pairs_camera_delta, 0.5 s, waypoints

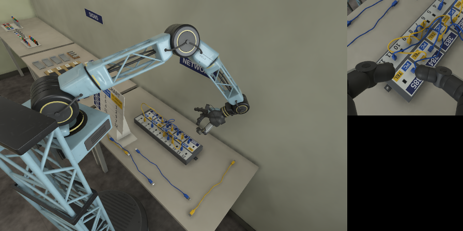R 139 66 1124, -73 46 51, 10 -66 74, 27, tips 0 -26 158, 30 125 157, 0 24 160, -30 125 156. Base. Camera 1050, 6 -72 -69

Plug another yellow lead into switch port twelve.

position x=+108 y=+109 z=+0 rotation rx=+10.3 ry=-8.7 rz=-33.5 grip=-1 thumb thumb_x=+0 thumb_y=+0 thumb_z=+0 index index_x=+0 index_y=+0 index_z=+0 middle middle_x=+0 middle_y=+0 middle_z=+0 ring ring_x=+0 ring_y=+0 ring_z=+0
